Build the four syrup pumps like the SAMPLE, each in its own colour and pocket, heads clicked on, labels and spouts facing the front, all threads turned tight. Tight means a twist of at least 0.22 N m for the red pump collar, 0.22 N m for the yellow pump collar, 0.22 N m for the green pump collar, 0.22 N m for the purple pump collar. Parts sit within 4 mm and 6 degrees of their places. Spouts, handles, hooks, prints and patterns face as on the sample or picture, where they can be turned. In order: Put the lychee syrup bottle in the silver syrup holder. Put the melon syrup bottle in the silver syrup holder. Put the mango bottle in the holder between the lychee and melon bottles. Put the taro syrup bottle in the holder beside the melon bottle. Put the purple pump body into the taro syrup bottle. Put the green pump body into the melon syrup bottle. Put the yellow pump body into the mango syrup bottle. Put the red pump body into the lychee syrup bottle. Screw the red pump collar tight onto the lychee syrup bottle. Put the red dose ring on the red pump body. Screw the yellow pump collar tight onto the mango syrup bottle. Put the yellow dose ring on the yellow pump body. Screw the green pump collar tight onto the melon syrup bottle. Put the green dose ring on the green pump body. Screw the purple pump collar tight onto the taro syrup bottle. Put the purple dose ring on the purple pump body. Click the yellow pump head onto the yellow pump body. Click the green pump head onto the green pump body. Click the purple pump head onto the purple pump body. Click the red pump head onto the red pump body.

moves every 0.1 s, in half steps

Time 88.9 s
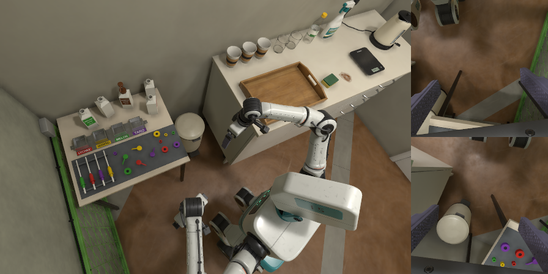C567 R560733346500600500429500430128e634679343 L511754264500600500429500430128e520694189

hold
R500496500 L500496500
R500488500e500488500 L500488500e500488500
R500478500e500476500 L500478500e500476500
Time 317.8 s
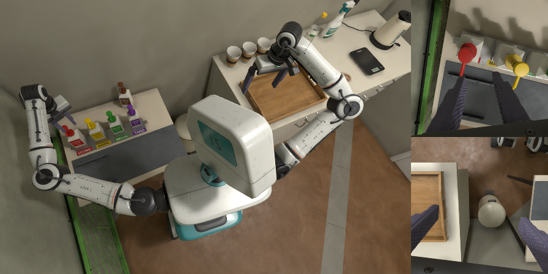C567 R576684381500600500404500471128e633646343 L373746355499600500567500574042e397692286

L600488472e490498444
L602496472
L604500473
L601504473
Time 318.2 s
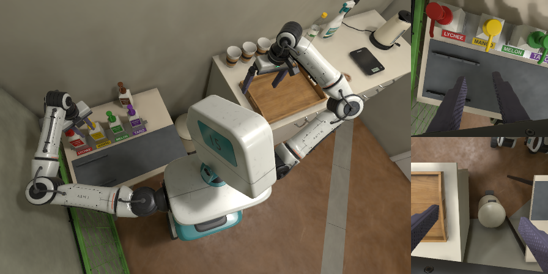C567 R576684381500600500404500471128e633646343 L395745349499600500567500574042e395693276

L601508473
L596508475
L578508480
L555508487
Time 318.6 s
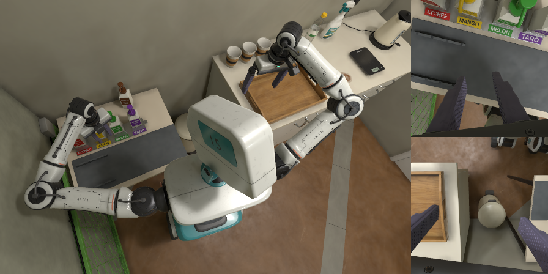C567 R576684381500600500404500471128e633646343 L413747344499600500567500574042e395693273

L529506492
L509502496
hold
hold
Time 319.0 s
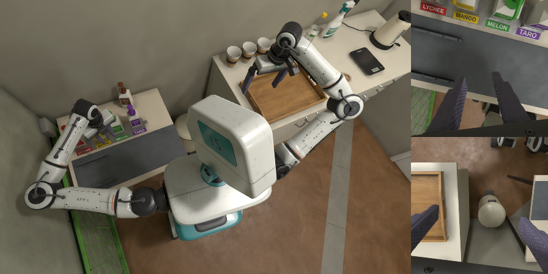C567 R576684381500600500404500471128e633646343 L416747343500600500567500574042e395694272

hold
hold
hold
hold
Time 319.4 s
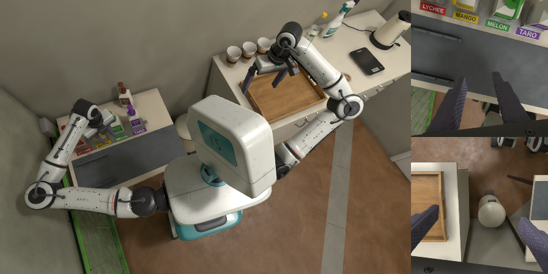C567 R576684381500600500404500471128e634646343 L416747343500600500567500574042e395694272

hold
hold
hold
hold
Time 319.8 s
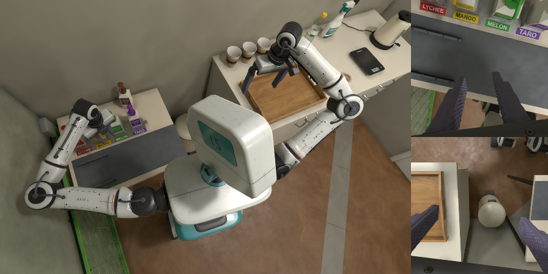C567 R576684381500600500404500471128e634646343 L416747343500600500567500574042e395694272

done
